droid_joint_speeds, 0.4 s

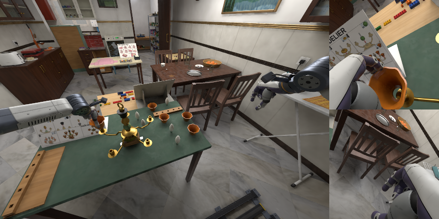R joints 100 80 -82 110 70 -74 41, 541 -418 1179, 9 -2 -100, 98 -17 9, 26, tips 15 18 124, 15 76 125, 7 43 74, -10 40 66, -21 39 59. L joints 103 62 -118 96 58 -61 79, 604 410 995, -2 -3 -100, -85 -53 3, 73, tips 15 -3 124, 24 -93 125, 6 -90 125, -10 -43 56, -22 -42 51. Torso joints 756. Base. Head 0 40. Camera 135 0 1478, 77 0 -64, 0 -100 0

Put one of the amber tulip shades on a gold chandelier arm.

[0.00, 0.00, 0.00, 0.00, 0.00, 0.00, 0.00, 0.72, 0.000, 0.000, 0.000, 0.000, 0.000, 0.000, 0.000, 0.000, 0.000, 0.000, 0.000, 0.000, 0.000, 0.000, 0.000, -0.06, -0.02, 0.00, -0.06, 0.04, 0.04, -0.03, 0.39, 0.000, 0.000, 0.000, 0.000, 0.000, 0.000, 0.000, 0.000, 0.000, 0.000, 0.000, 0.000, 0.000, 0.000, 0.000, 0.000, 0.000, 0.000, 0.000, 0.00, 0.00]
